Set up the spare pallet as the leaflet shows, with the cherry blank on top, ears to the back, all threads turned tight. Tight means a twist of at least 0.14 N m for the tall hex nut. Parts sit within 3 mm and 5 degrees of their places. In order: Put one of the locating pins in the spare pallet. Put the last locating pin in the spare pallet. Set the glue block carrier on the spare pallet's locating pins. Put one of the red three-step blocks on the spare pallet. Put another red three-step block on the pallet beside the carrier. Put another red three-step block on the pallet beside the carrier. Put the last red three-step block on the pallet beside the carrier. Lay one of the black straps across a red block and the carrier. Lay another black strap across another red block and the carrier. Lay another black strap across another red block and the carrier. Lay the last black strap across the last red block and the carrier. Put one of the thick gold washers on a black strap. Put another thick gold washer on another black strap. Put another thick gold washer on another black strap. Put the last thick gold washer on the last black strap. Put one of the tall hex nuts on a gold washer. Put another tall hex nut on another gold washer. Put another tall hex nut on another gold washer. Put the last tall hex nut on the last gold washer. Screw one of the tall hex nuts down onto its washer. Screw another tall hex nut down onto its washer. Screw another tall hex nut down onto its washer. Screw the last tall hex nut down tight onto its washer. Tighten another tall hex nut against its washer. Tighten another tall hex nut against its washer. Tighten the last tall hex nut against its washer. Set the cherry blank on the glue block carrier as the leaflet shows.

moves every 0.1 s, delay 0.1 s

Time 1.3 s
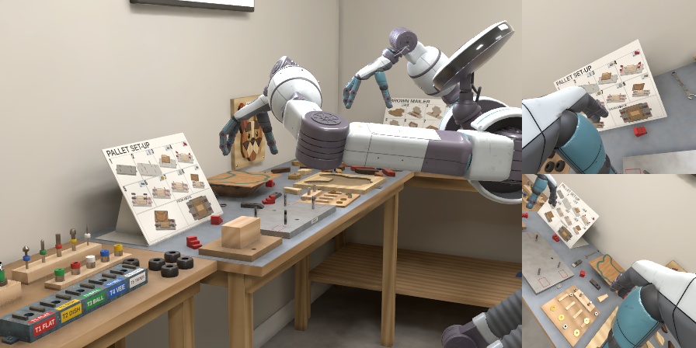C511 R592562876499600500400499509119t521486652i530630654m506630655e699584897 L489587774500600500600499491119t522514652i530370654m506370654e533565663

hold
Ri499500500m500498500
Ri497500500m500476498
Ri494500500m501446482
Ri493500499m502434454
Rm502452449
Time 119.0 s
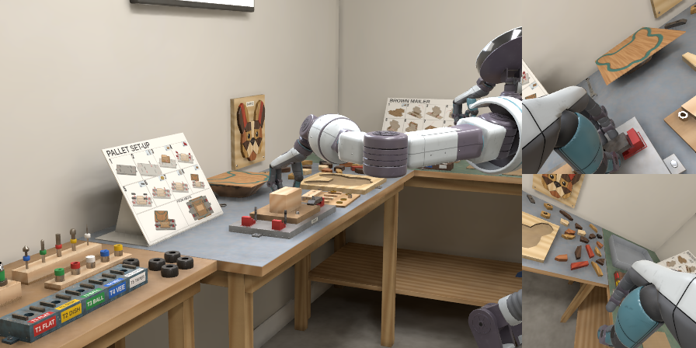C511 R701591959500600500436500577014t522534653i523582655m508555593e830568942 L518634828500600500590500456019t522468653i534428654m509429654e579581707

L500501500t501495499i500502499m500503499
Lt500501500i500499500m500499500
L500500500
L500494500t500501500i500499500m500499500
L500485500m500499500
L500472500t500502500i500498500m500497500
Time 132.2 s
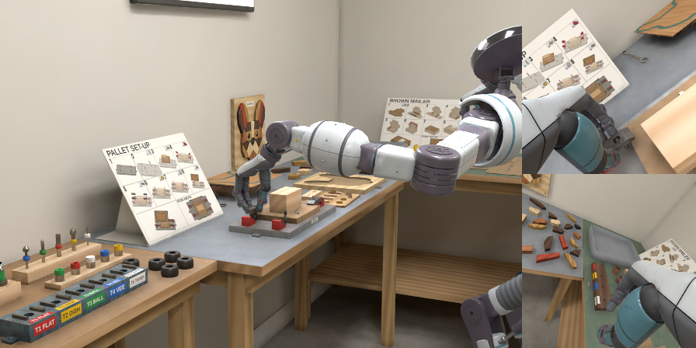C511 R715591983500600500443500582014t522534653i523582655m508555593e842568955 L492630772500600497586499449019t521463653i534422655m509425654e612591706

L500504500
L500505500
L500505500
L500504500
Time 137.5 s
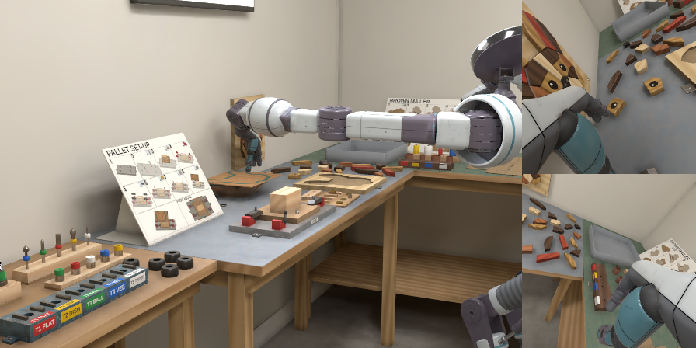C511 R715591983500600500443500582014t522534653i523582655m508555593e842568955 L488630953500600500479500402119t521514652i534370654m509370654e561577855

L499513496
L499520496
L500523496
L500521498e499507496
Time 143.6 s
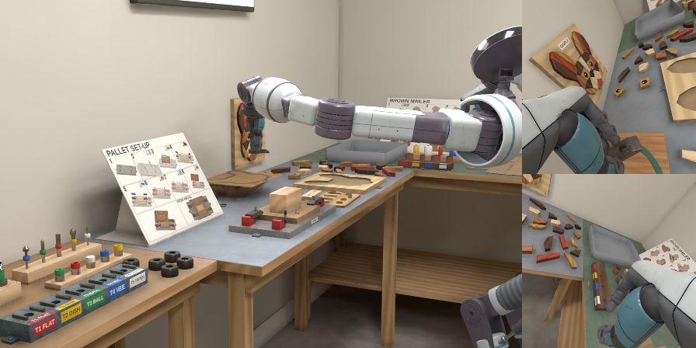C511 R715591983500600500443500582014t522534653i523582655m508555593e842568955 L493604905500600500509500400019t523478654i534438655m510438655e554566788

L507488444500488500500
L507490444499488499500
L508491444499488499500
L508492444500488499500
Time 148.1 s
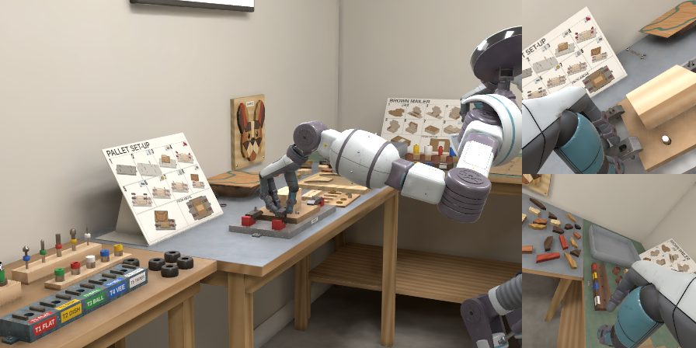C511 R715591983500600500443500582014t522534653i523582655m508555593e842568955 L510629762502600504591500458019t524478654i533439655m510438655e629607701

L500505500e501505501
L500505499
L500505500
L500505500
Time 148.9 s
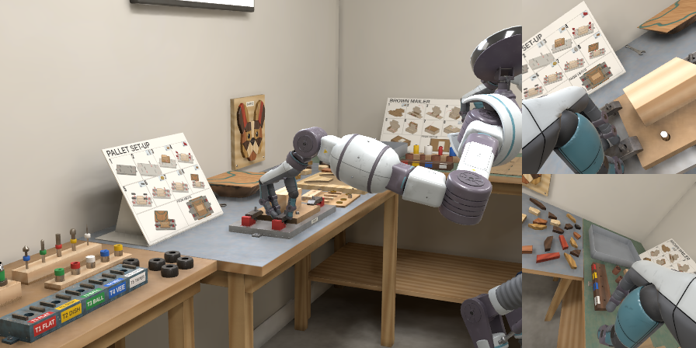C511 R715591983500600500443500582014t522534653i523582655m508555593e842568955 L510634762502600504591500458019t524478654i533439655m510438654e630609701

hold
Lt499485498i498506498m498509495
hold
L500501500t499492499i499503499m499505498
Lt500499500i501500500m500501500
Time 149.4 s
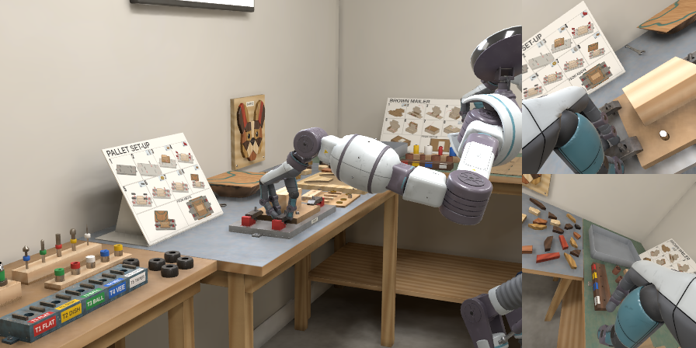C511 R715591983500600500443500582014t522534653i523582655m508555593e842568955 L510634762502600504591500458019t524478654i533439655m510439654e630608701

Lt500501500i501499500m500499500
Li500498500
Li500498500m500499500
Lt500501500m500499500
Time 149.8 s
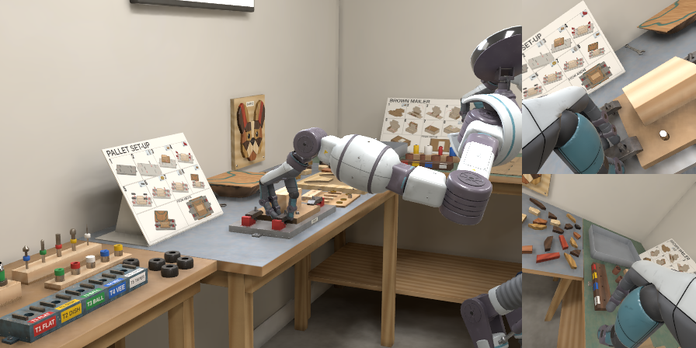C511 R715591983500600500443500582014t522534653i523582655m508555593e842568955 L510634762502600504591500458023t524480654i534437655m510437654e630608701

L500497500t500504500i500496500m500495500
L500491500t499504499i500489500m501487499
L500480500t499504499i500483500m499482499e495497501
L500467500t498504500i500477501m499480500e490492502
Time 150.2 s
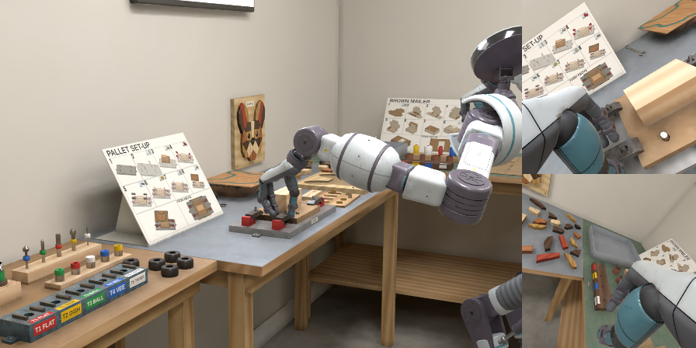C511 R715591983500600500443500582014t522534653i523582655m508555593e842568955 L510631762502600504591500458034t523483653i534430654m511428654e630608700

L500460500t499506500i500480500m499482501e489491502
L500461501t499508500i500484500m499485501e489490502
L500469501t500509500i500488499m499487500
L499479500t500507500i500491500m500491500
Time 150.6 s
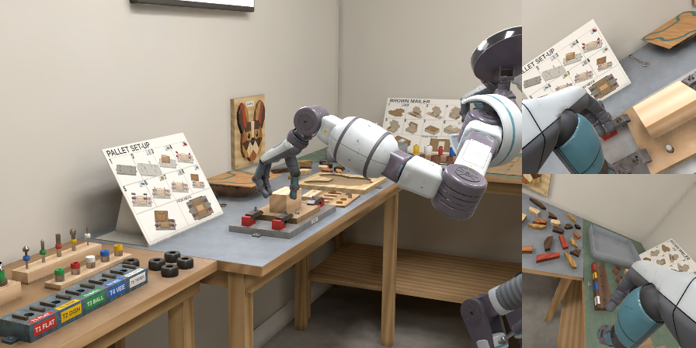C511 R715591984500600500443500582014t522534653i523582655m508555593e842568955 L510616762501600504591500458065t522491653i534406655m509406655e626605701

L500489500t500503500m500495500
L500496500
Lt500498500
hold
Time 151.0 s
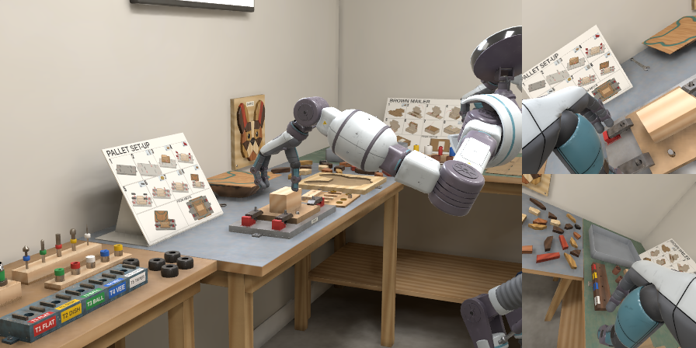C511 R715591983500600500443500582014t522534653i523582655m508555593e842568955 L510612762502600503591500458075t522494653i534399655m509399654e624602702

Lt500497500
Lt500497500
Lt500497500
Lt500497500
Lt500497500
Li500499500
Lt499504501i497492501m499513495
Lt499513501i493483501m498532479
Lt499520499i493476499m499541456
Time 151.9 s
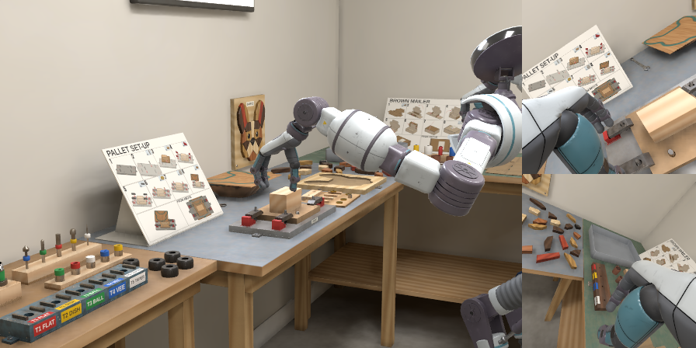C511 R715591983500600500443500582014t522534653i523582655m508555593e842568955 L510612762502600503591500458071t522490653i533397655m509402653e624602702

Lt501519498i493484498m500531451
Lt501512498i494490497m501514463
hold
Lm501501493
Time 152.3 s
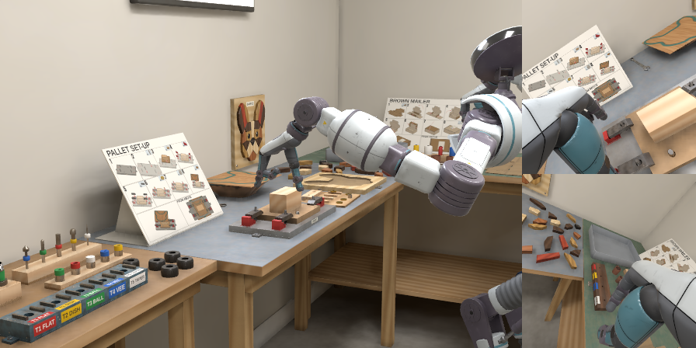C511 R715591983500600500443500582014t522534653i523582655m508555593e842568955 L510612762502600503591500458083t522513652i524373654m508445600e624602702

hold
hold
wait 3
B500500502
B500497512
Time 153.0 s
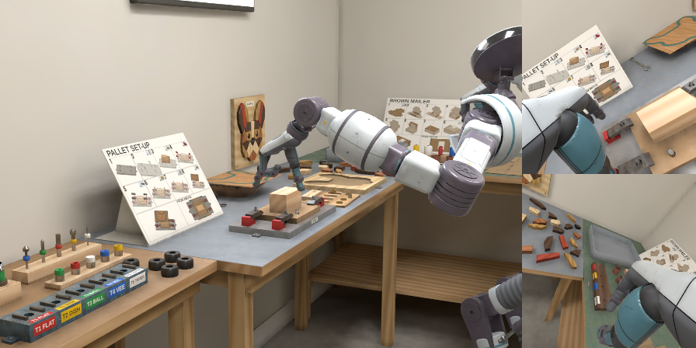C511 R715591983500600500443500582014t522534653i523582655m508555593e842568955 L510612762502600503591500458085t522514652i522371653m509446593e624602702

B501493529
B502489547
B502487558
B502486561
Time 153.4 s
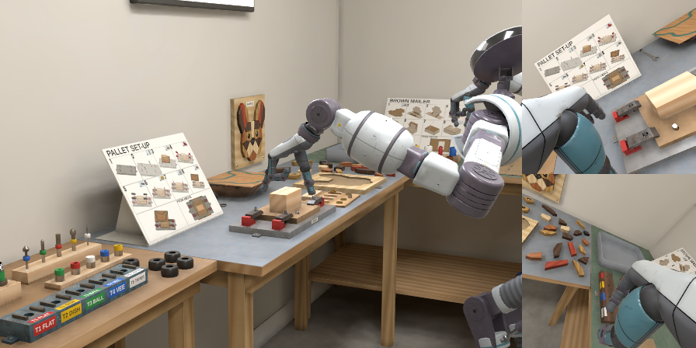C511 R702591983500600500435500576014t522534653i523582655m508555593e834568965 L519612743502600503594500467085t522514652i522371653m509446593e635602696

B502487555
B502490542
B501495523
hold
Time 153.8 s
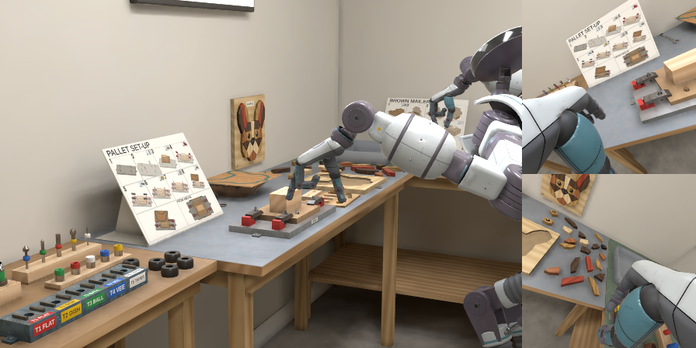C511 R682591981500600500425500566014t522534653i523582655m508555593e813568983 L536612717501600504598500480085t522514652i522371653m509446593e659603686

hold
hold
hold
hold
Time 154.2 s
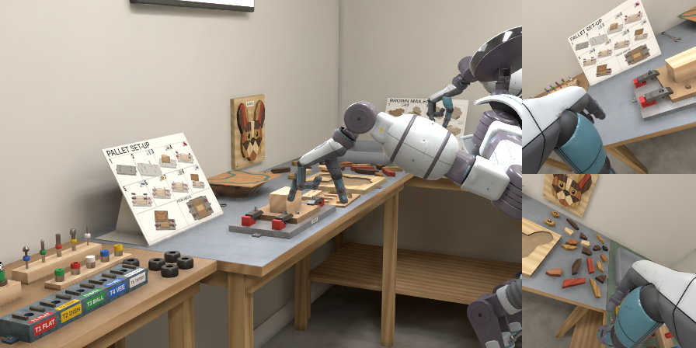C511 R681591981500600500425500566014t522534653i523582655m508555593e812568984 L536612717501600504598500481085t522514652i522371653m509446593e661603686

hold
hold
hold
hold
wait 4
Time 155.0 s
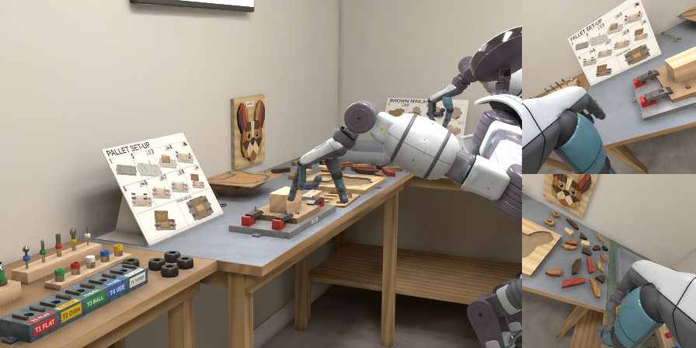C511 R681591981500600500425500566014t522534653i523582655m508555593e812568984 L536612717501600504598500481085t522514652i522371653m509446593e661602686

hold
L502500510t500494502i500506502
L505500522500501500500t500491502i500510502
L508500537500503500500t500488501i500513501e499500500
L510500547500505500500t499489500i499511500e496502501
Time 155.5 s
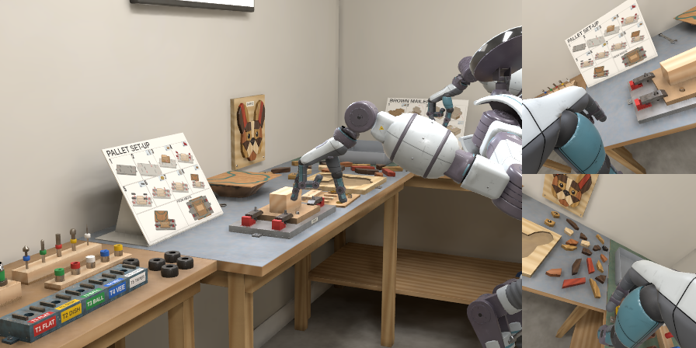C511 R681591981500600500425500566014t522534653i523582655m508555593e812568984 L537612723501600504598500480074t522507654i522379655m509446593e661602686

L511500554500508500500t499490499i499510499e491501502
L511501555500511500500t500490500i500510500e490501502
L511501555500514500500t500490500i500511496e488500502
L511501555500516501500t500491497i501510490e485497503
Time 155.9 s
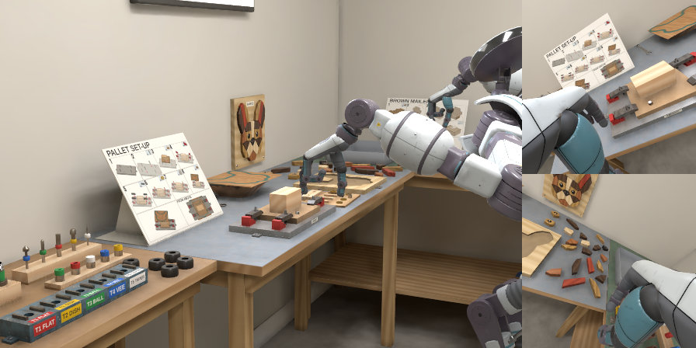C511 R681591981500600500425500566014t522534653i523582655m508555593e812568984 L542612745501600503595500468054t522494653i521393654m509446593e658602686

L512502556500517501500t501490490i502510485e484496503
L512502556501517500500t502490484i503509485e481497504
L512502555501517500500t502492484i502509491e479497505
L511502555501517500500t501493489i501509496e476495506
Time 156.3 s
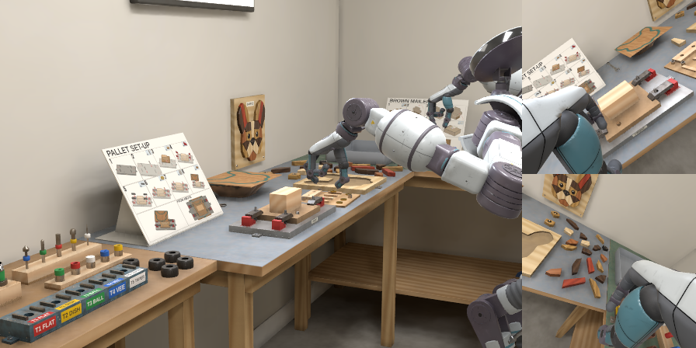C511 R681591981500600500425500566014t522534653i523582655m508555593e812568984 L547613767500600502584501446033t523480641i524408637m509446593e652601687

L511502555501518500500t500492495i501509499e475493506
L511503556500518500500t500491498i501505499e472492507
L511504555501517501500t500491500i500505500e470490510
L511505556501517501500i500504500e469490511
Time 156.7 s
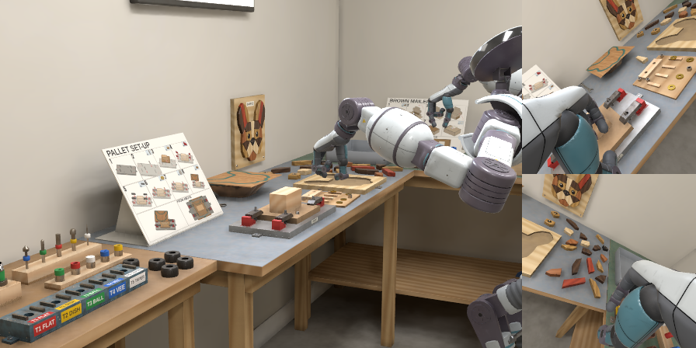C511 R681591981500600500425500566014t522534653i523582655m508555593e812568984 L551614790500600502568501427018t524470633i526417635m509446593e641598690

L512506555501517500500t500496500i500501500e467490513
L512505555501517500500t501501499i501503499m500500499e465487515
L512508555501517500500t500503500i500501500e464486517
L511508555501517501500t500499500
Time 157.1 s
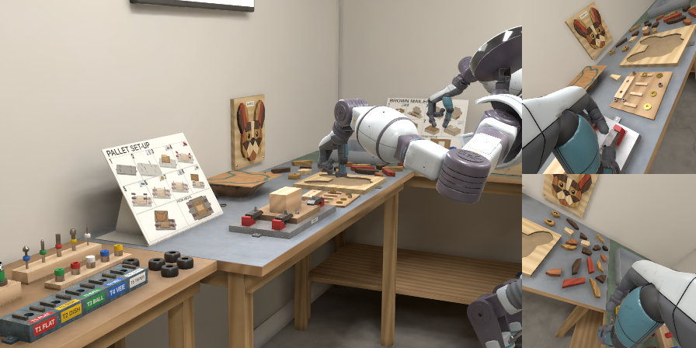C511 R681591981500600500425500566014t522534653i523582655m508555593e812568984 L557616813500600502549502413013t524466633i526421635m509446593e627593696

L511510554501517501500t500496500
L511512554501517500500t500499500i500501500
L511514553501516500500t501496498i501505498m500500498
L511517553501515500500t500498500i500499500m500500501
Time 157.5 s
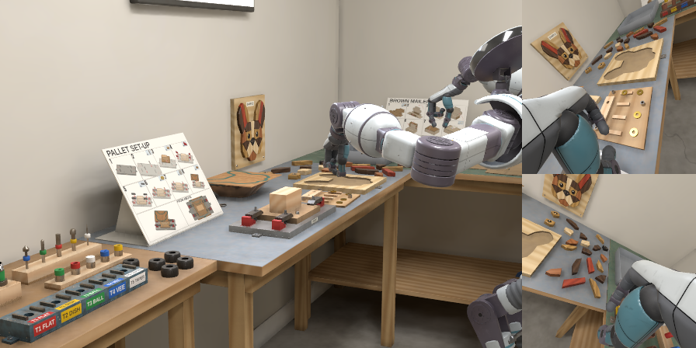C511 R681591981500600500425500566014t522534653i523582655m508555593e812568984 L561620836500600503526503404011t524465633i526421635m509446592e611585705

L510521551501513501500t500497499i500502499m499500500
L510526548501510501500t500500501i500497501m500500501
L508532538501506500500
L505534527501504500500i500498501
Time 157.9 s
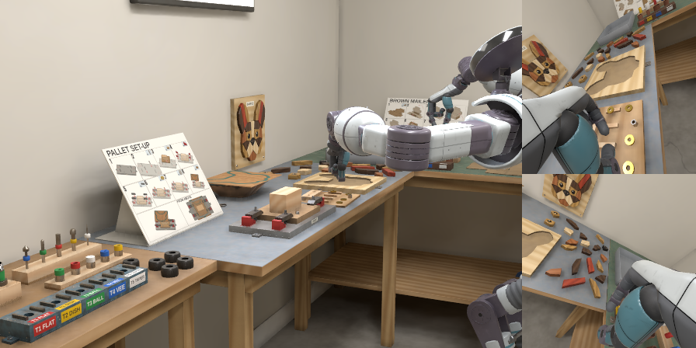C511 R681591981500600500425500566014t522534653i523582655m508555593e812568984 L566629856500600503509503400008t524462633i527422635m509446592e596578718

L502529514
L500520505
L500510500
hold
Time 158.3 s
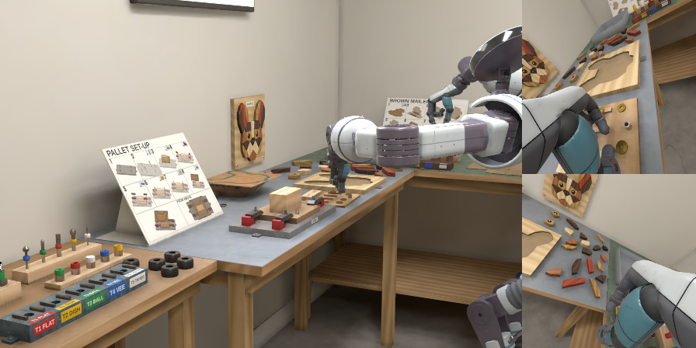C511 R681591981500600500425500566014t522534653i523582655m508555593e812568984 L567640861500600503507503400009t524463633i526421635m509446592e590578724

hold
hold
L505503499
L511507497
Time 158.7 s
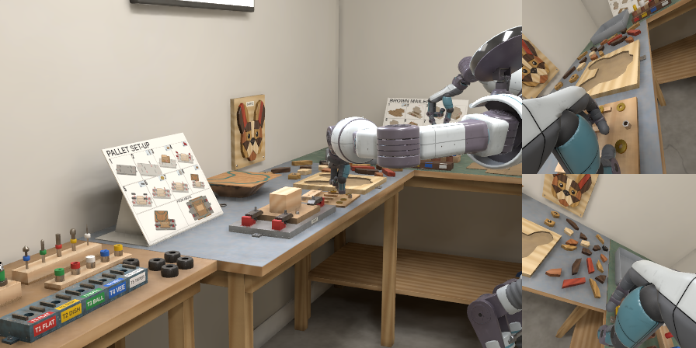C511 R681591981500600500425500566014t522534653i523582655m508555593e812568984 L567640861500600504507504400009t524463633i526421635m509446592e590578724

L511512497
L507513498
L502512499
L500509500
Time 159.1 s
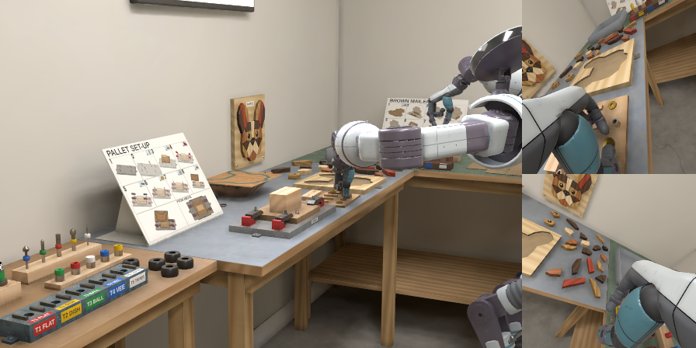C511 R681591981500600500425500566014t522534653i523582655m508555593e812568984 L571645860500600504507504400009t524463633i526421635m509446592e591579722

hold
hold
Lt500498500i500502500
L500501500500501500500t500495500i500505500
hold
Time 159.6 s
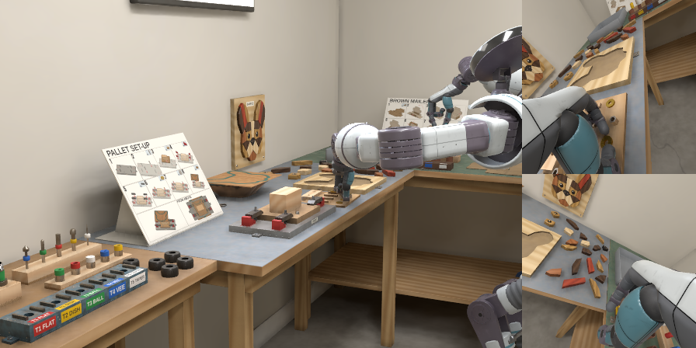C511 R681591981500600500425500566014t522534653i523582655m508555593e812568984 L570646860500600504507504400008t524462633i526422635m509446592e591579722

L500501500500500500500t499500500i500501500
Lt500499499i500502499
L500501500t501497498i501504498m500500497
L500498500t501495498i501505498m500501496
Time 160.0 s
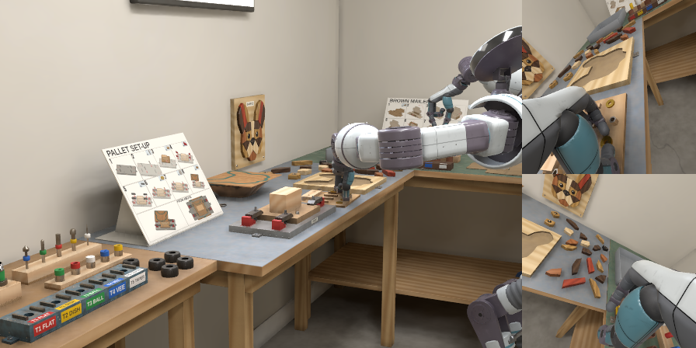C511 R681591981500600500425500566014t522534653i523582655m508555593e812568984 L570646860500600504507504400006t524461633i526423635m509446592e591579722

L500493500
L499486500t500494498i501505498m500500496
L498480498500498500500m500500496
L493472489500493500500i501506498m500500496
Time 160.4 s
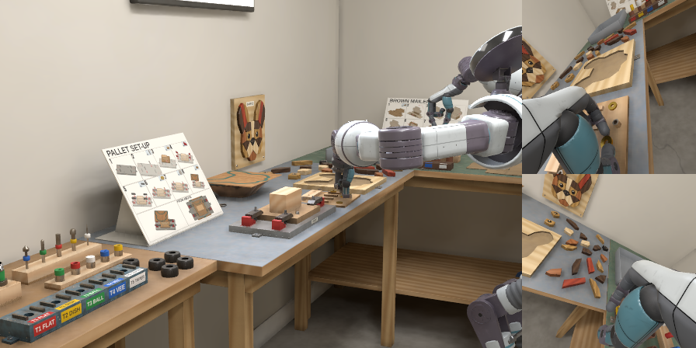C511 R681591981500600500425500566014t522534653i523582655m508555593e812568984 L570642860500600504507504400006t524461633i527424635m509446587e591579722

L487466479500487500500m500500496
L481467469500481500500
Re500500501 L477474463500476500500m500500496e527511474
L474483459500474500500e529515475
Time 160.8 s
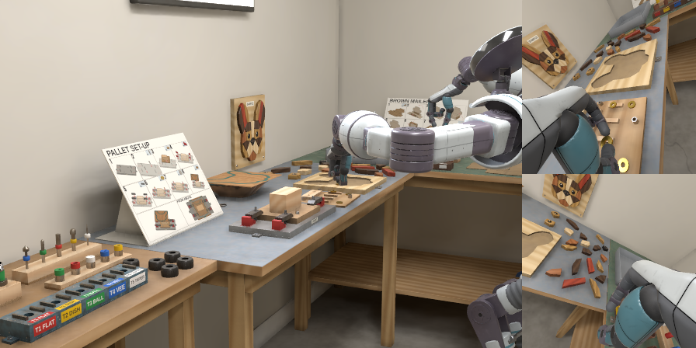C511 R681591981500600500425500566014t522534653i523582655m508555593e812568984 L564630851499600504528504404006t524461633i527424636m509446583e598579716

L471487457500473500500e528514476
L471491456500473500500m500498498e527512479
L471496456499473500500e523511483
L471500457499474501500e521509485
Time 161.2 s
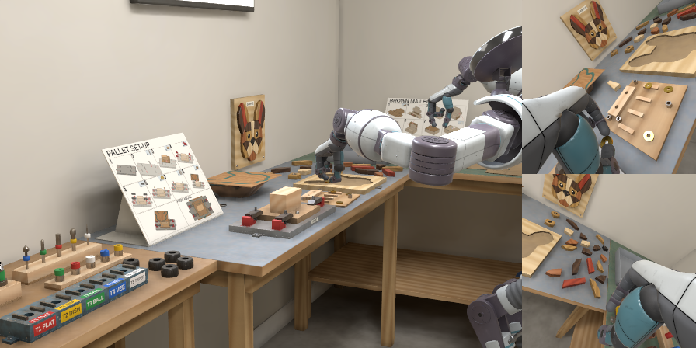C511 R681591981500600500425500566014t522534653i523582655m508555593e812568984 L554625835498600504558504418006t524461633i527424636m509446580e609585706

L472504458499476501500e519509488
L476508463499482501500
L481511471499489501500
L489514483
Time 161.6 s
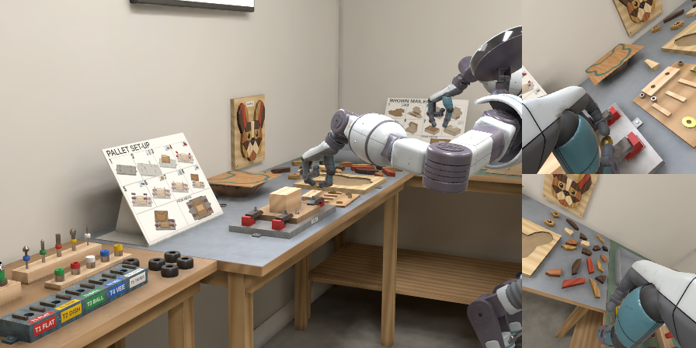C511 R681591981500600500425500566014t522534653i523582655m508555593e812567984 L543626818497600503581504442006t524461633i527424636m509444579e618589700

L495512494
L499508499500500500500
hold
hold
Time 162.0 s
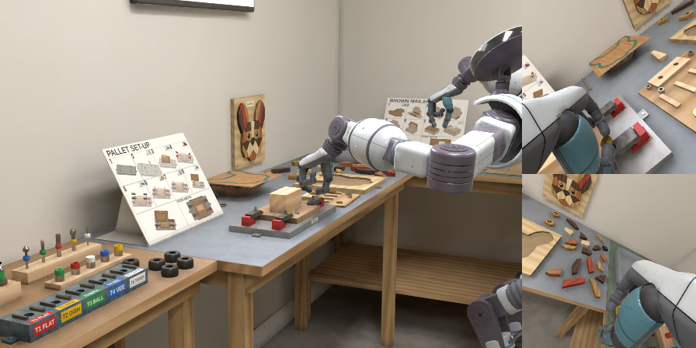C511 R681591981500600500425500566014t522534653i523582655m508555593e812567984 L540631814497600502583504445006t524461633i527424636m509444579e620589699

hold
L500500499
L499502497
L499503497
L500503498
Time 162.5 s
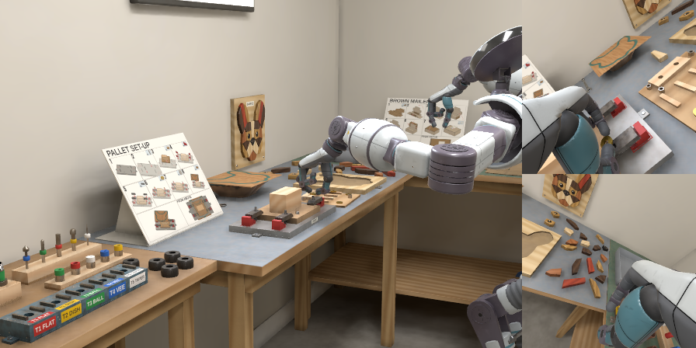C511 R681591981500600500425500566014t522534653i523582655m508555593e812567984 L540631813497600502583504445006t524461633i527424636m509444579e621589699

L500502500
L500502500
hold
L501501500
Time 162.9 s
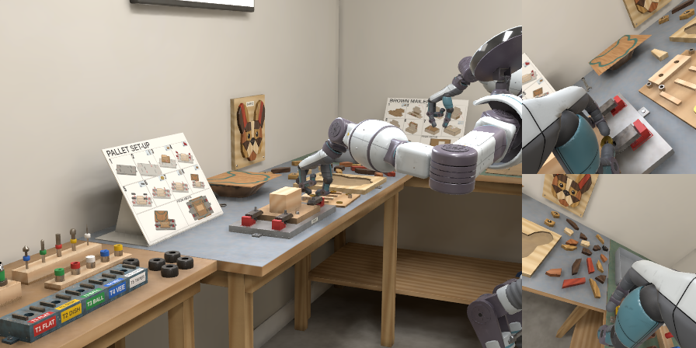C511 R681591981500600500425500566014t522534653i523582655m508555593e812567984 L540632813497600502583504445006t524461633i527424636m509444579e621589699

L501501501
L500502501
hold
L500501500
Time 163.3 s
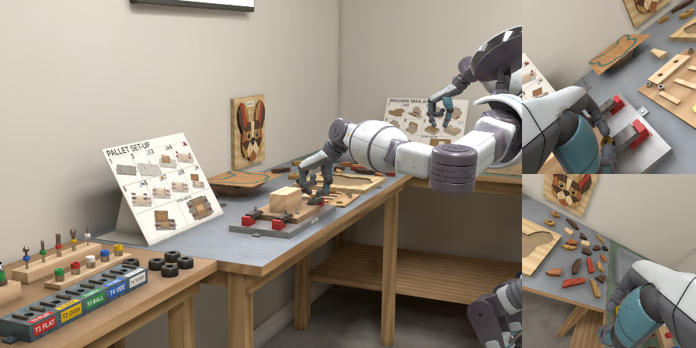C511 R681591981500600500425500566014t522534653i523582655m508555593e812567984 L540633813497600502583504445006t524461633i527424636m509444579e621589699

L501502500
L501504500
L500506500t502494497
L500506500
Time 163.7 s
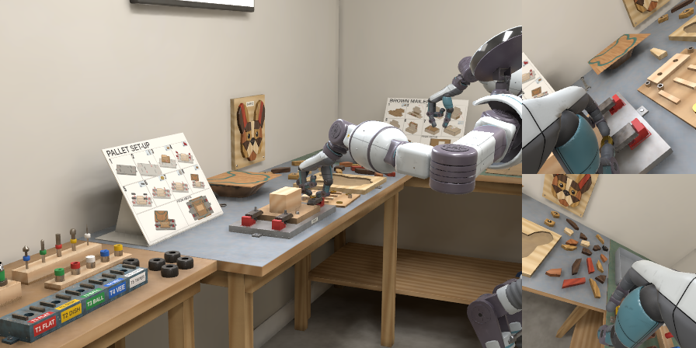C511 R681591981500600500425500566014t522534653i523582655m508555593e812567984 L540634813497600502583504445006t524461633i527424636m509444579e621589698

L500505500
hold
hold
Lt501496498i501504498
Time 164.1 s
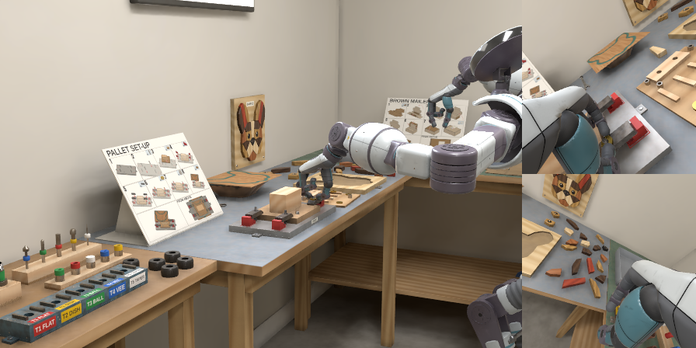C511 R681591981500600500425500566014t522534653i523582655m508555593e812567984 L540635813497600502583504445006t525461633i527424636m509444579e621589698

Lt500499499i500501499
Lt500501500i500499500
L500499500
L500492500t500502500i500499500e499503501
L501484503500501500500t500502500i500497500m500501502e496503503
